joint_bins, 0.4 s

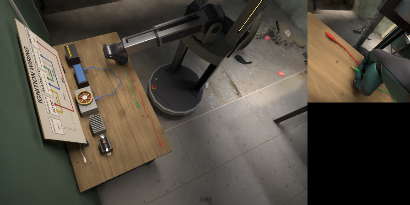R joints 32 74 183 -14 -105 168, 488 -343 816, 3 -13 -99, -96 29 -7, 0, tips 18 38 104, 19 56 102, 7 32 75, -8 28 68, -16 30 59. Torso joints 698. Base. Camera 1075 289 2019, -39 -18 -91, -66 74 14

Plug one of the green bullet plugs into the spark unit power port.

128 130 126 128 126 127 0 128 128 128 128 128 128 128 128 126 128 128 126 128 129 126 128 128 128 128
